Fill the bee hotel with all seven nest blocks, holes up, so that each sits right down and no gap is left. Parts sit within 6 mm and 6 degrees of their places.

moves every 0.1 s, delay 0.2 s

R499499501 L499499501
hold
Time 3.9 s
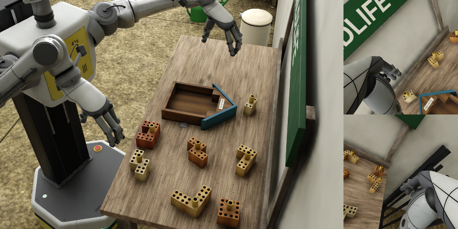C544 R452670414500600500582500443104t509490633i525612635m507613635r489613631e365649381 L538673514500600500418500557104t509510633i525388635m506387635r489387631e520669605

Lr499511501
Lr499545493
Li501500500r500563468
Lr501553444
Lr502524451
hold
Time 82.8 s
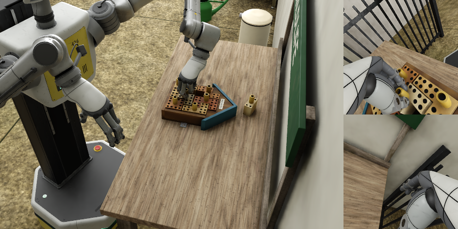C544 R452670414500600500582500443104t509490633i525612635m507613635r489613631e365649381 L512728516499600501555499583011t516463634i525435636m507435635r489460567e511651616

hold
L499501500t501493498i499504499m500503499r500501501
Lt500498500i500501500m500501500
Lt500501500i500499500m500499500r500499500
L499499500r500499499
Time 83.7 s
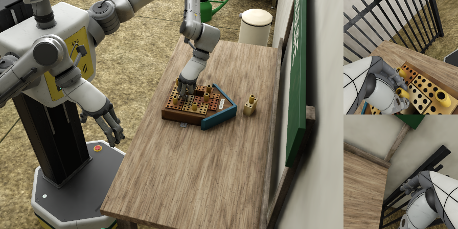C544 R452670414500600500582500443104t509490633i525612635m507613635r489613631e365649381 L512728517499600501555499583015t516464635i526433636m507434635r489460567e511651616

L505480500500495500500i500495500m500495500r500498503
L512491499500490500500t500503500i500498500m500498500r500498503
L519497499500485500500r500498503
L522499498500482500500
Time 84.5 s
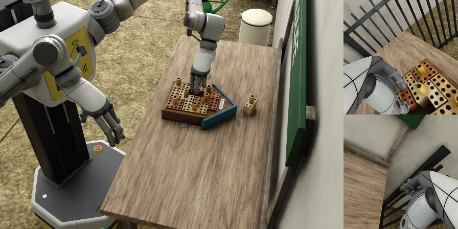C544 R452670414500600500582500443104t509490633i525612635m507613635r489613631e365649381 L523719515498600501528499596026t515471635i526428636m507429635r489457571e508648619

L524499498500480499500
L523499497500481499500e501498498
L523499498500481499500e502498496
L523499498500481499500e503499495
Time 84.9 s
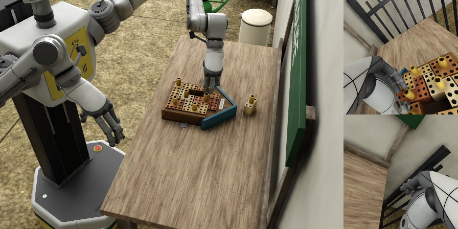C544 R452670414500600500582500443104t509490633i525612635m507613635r489613631e365649381 L534719515498600500500500600026t515471635i526428636m507429635r489457571e508648620

L523499498500481499500
L524500498500480499500
L524500498500480499500
L523499498500481499500
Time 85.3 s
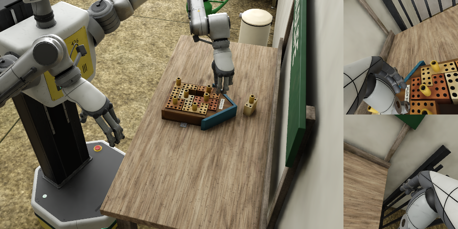C544 R452670414500600500582500443104t509490633i525612635m507613635r489613631e365648381 L544719514498600500473499596026t515471635i526428636m507429635r489457571e508647619

L523499498500481499500
L524500498500481499500
L524500498500480499500
L523499498500480499500
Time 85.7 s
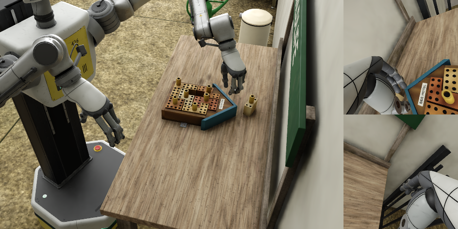C544 R452670414500600500582500443104t509490633i525612635m507613635r489613631e365649381 L554719513499600500448499585026t515471635i526428636m507429635r489457571e510649616

L523498498500481499500
L523499497500481499500e509501483
L524499498500481499500
L523499498500481499500
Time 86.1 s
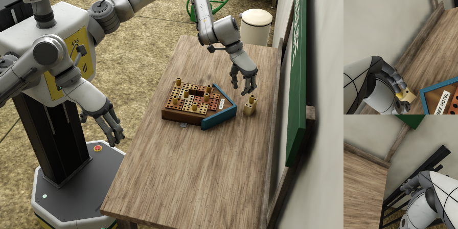C544 R452670414500600500582500443104t509490633i525612635m507613635r489613631e365648381 L564719512499600500426499568026t515471635i526428636m507429635r489457571e513650612

L520501498500483499500
L516504498500487499500
L509507499501492499500
L503508500
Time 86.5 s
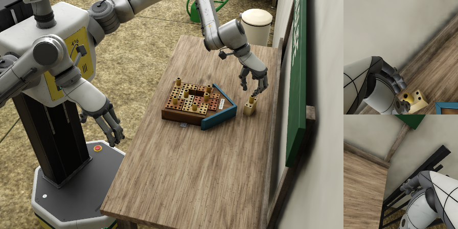C544 R452670414500600500582500443104t509490633i525612635m507613635r489613631e365649381 L574720511499600500412500547026t515471635i526428636m507429635r489457571e517651605

L499506501
hold
hold
hold
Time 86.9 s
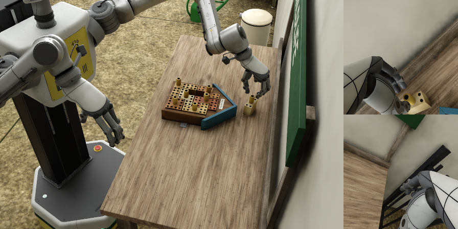C544 R452670414500600500582500443104t509490633i525612635m507613635r489613631e365648381 L575723511500600500409500542026t515471635i526428636m507429635r489457571e518653603

hold
hold
L499498500
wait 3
L499507501t501495499i500505499m500503500
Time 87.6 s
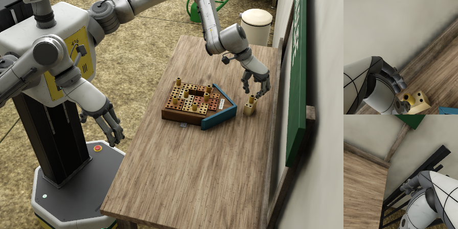C544 R452670414500600500582500443104t509490633i525612635m507613635r489613631e365649381 L575723510500600500410500543026t515471635i526428636m507429635r489457571e518653603

L499515502499499500500t501493499i500507499m500505500
L500519502t501494500i500506500m500505500
L499518501i500504500m500505500
L499511500t500502500i500499500m500505500
Lm500505500
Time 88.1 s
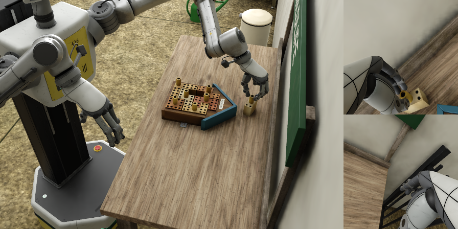C544 R452670414500600500582500443104t509490633i525612635m507613635r489613631e365649381 L575728511500600500409500542015t516465634i526434635m507433635r489457571e519655603

Lt500498500i500501500m500500499
Lt501492499i499504500m500501499r500499499
Lt501490498i499505499m500502499r500500497
Lt500494498m500502499r500500497
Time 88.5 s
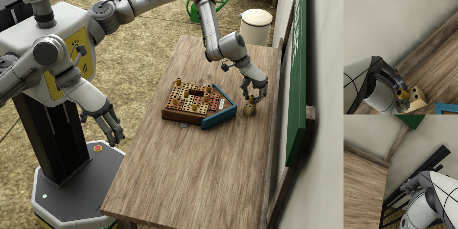C544 R452670414500600500582500443104t509490633i525612635m507613635r489613631e365649381 L575731511500600500409500542015t516467634i526434635m507437635r489457571e519657603

Lt500494498i499505498m500502499r500500497
Lt500492498i499506498m500503499r500500497
Lr500502499
Lr499502499
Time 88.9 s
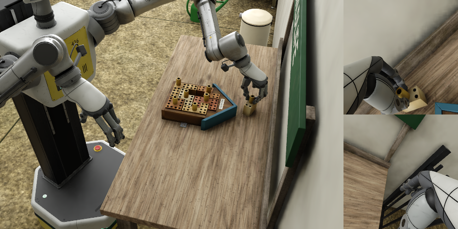C544 R452670414500600500582500443104t509490633i525612635m507613635r489613631e365649381 L575731511500600500409500542012t516464634i525435635m507437635r489457568e519657603

Lr500502500
Lr500502500
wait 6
L499494500
L498486501e499492498
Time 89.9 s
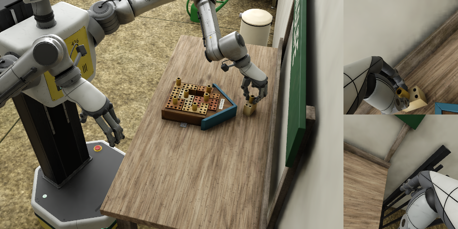C544 R452670414500600500582500443104t509490633i525612635m507613635r489613631e365648381 L575731511500600500409500542011t516464634i525435635m507438635r489460567e519657603

L496473501500502500500e496485501
L492461502500505500500
L483454503500510499500
L475454505500515500500
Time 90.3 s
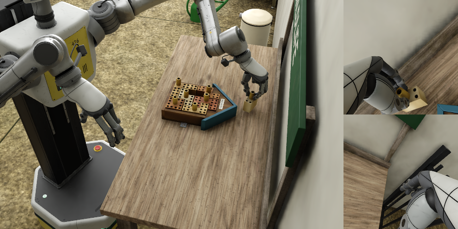C544 R453670414500600500582500443104t509490633i525612635m507613635r489613631e365648381 L575724511500600499410500544011t516464634i525435635m507438635r489460567e518654604

L471464507500518500500
L470474507500520500500
L469487507500520500500
L469495507500520501500
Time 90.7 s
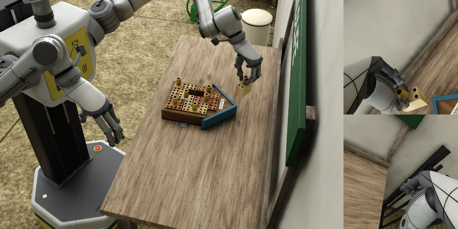C544 R452670414500600500582500443104t509490633i525612635m507613635r489613631e365648381 L565707513501600499421501562011t516464634i525435635m507438635r489460567e512647611

L469499507500520501500
L469500507500520501500
L469500507500519500500
L469500507500519500500
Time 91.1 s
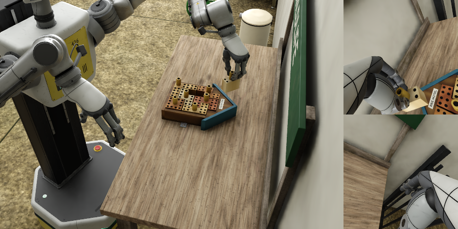C544 R452670414500600500582500443104t509490633i525612635m507613635r489613631e365649381 L553705516501600499442501581011t516464634i525435635m507438635r489460567e507646619

L469500507500520501500
L469500507500520501500
L469500506500520501500e493495506
L469499506500520500500
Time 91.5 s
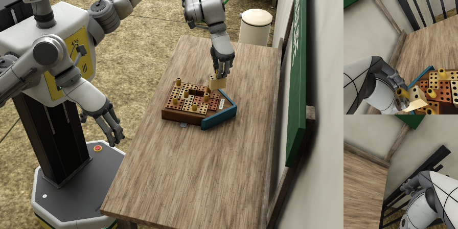C544 R452670414500600500582500443104t509490633i525612635m507613635r489613631e365649381 L540705519501600499466501594011t516464634i525435635m507438635r489460567e503645625

L469499506500519500500
L470500507501518501500
L476503506501515501500
L483508504500511501500
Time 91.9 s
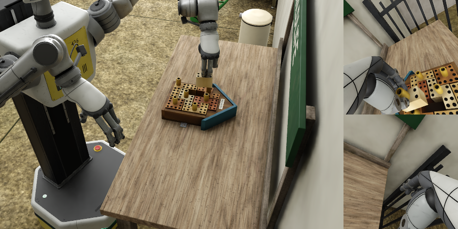C544 R452670414500600500582500443104t509490633i525612635m507613635r489613631e365649381 L528705521501600499493501600011t516464634i525435635m507438635r489460567e499644629

L491516502500506501500
L496521501
L499518500
L499511500
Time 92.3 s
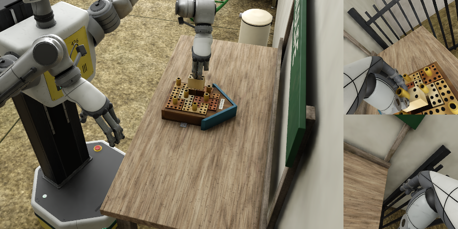C544 R452670414500600500582500443104t509490633i525612635m507613635r489613631e365649381 L522710522500600499506501600011t516464634i525435635m507438635r489460567e498645630

L499505500
hold
hold
hold
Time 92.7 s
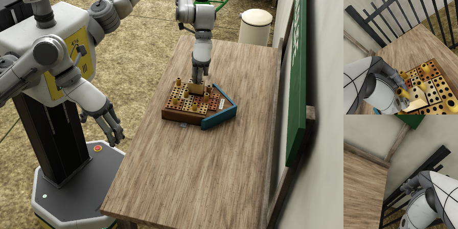C544 R452670414500600500582500443104t509490633i525612635m507613635r489613631e365649381 L522715522500600499506501600011t516464634i525435635m507438635r489460567e499646630

L499500500
L499501500
L499503499
L499504499
L498505500
L499505501
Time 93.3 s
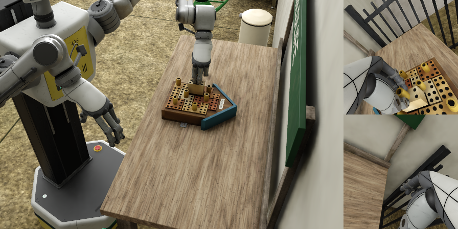C544 R452670414500600500582500443104t509490633i525612635m507613635r489613631e365649381 L522715522500600499506501600011t516464634i525435635m507438635r489460567e500646629

L499505501
L499505500
L499505500
L499505500
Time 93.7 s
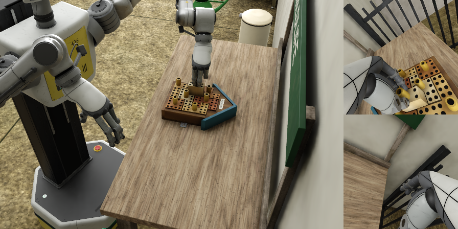C544 R452670414500600500582500443104t509490633i525612635m507613635r489613631e365649381 L522718522500600499506501600011t516464634i525435635m507438635r489460567e500647629

L499505500
L499505500
L499505501
L499505501
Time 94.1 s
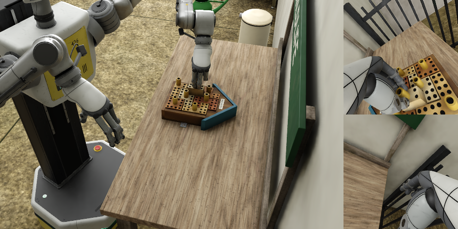C544 R452670414500600500582500443104t509490633i525612635m507613635r489613631e365649381 L522720522500600499506501600011t516464634i525435635m507438635r489460567e501647629

L499504500
L499504500
L499505500
L498505500
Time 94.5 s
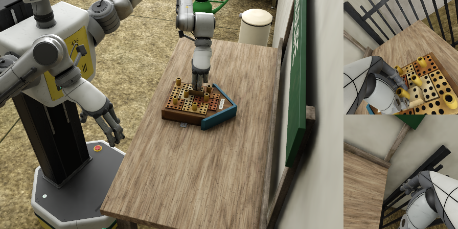C544 R452670414500600500582500443104t509490633i525612635m507613635r489613631e365649381 L522723522500600499506501600011t516464634i525435635m507438635r489460567e501648628

L498505500
L499505500
L499505500
L499504500
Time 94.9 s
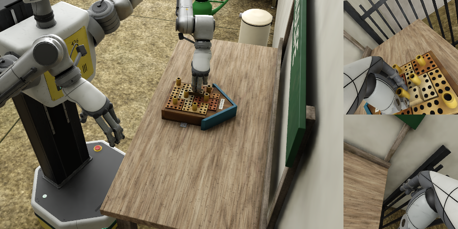C544 R452670414500600500582500443104t509490633i525612635m507613635r489613631e365649381 L522725522500600499506501600011t516464634i525435635m507438635r489460567e502649628

L499505501
L499505501
L499504500
L499501500
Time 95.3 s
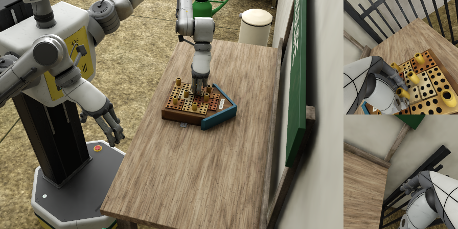C544 R452670414500600500582500443104t509490633i525612635m507613635r489613631e365649381 L522728522500600499506501600011t516464634i525435635m507438635r489460567e503650628

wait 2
Lt501494499i499504499r500501501
L499501500t500498500i500501500m500501500
Lt500501500i500499500m500499500r500499500
L499499501r500499499
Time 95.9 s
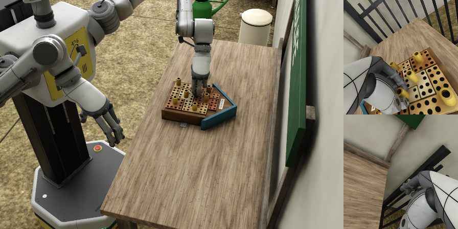C544 R452670414500600500582500443104t509490633i525612635m507613635r489613631e365649381 L522729522500600499506501600011t516464635i525435636m507438635r489461567e503650627

L499493501i500499500m500498500
L499486500t500501500i500499500
L499474500t500503500i500497500m500497500
L499463500t499505500i500494500m500493500r500499502
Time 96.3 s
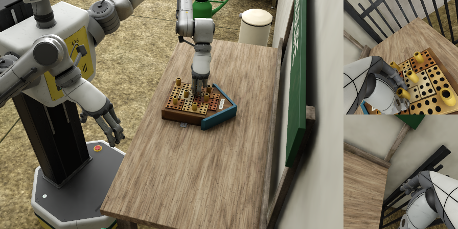C544 R452670414500600500582500443104t509490633i525612635m507613635r489613631e365649381 L522728522500600499506501600014t516466635i526433636m507436635r489460567e503650628

L499456500i500496500r500498503e492486503
L499454500r500498504
L499454500r500498503
L499457500
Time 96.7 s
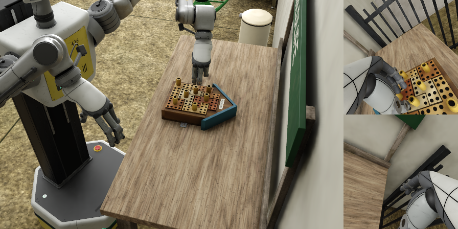C544 R452670414500600500582500443104t509490633i525612635m507613635r489613631e365649381 L522713522500600499506501600025t515470635i526428636m507430635r489459569e500646629

L499468500
L499481500
L499492500
hold
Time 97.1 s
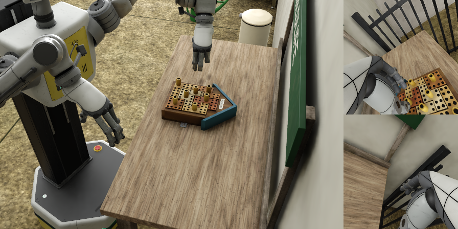C544 R452670414500600500582500443104t509490633i525612635m507613635r489613631e365649381 L522698522500600499506501600025t515471635i526428636m507429635r489457571e497643630

hold
hold
hold
hold
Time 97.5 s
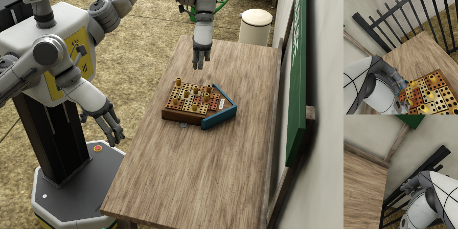C544 R452670414500600500582500443104t509490633i525612635m507613635r489613631e365649381 L522696522500600499506501600025t515471635i526428636m507429635r489457571e497642630

hold
hold
hold
hold
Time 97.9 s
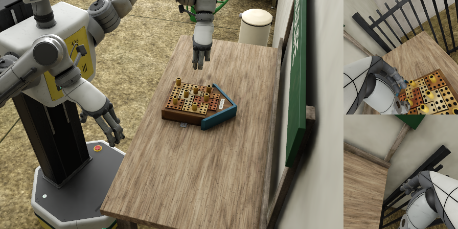C544 R452670414500600500582500443104t509490633i525612635m507613635r489613631e365649381 L522697522500600499506501600025t515471635i526428636m507429635r489457571e497642630

done
